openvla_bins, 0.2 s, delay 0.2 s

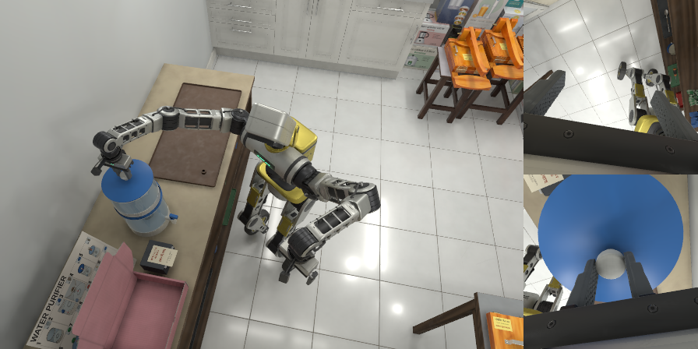R -544 -1 1401, -1 53 85, -96 -26 14, 34. L 104 288 1100, -1 53 85, -70 -61 38, 110. Base. Camera 1591, 1 -53 -85

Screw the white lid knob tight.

128 128 128 128 128 128 56 128 128 128 128 128 128 255 128 128 128
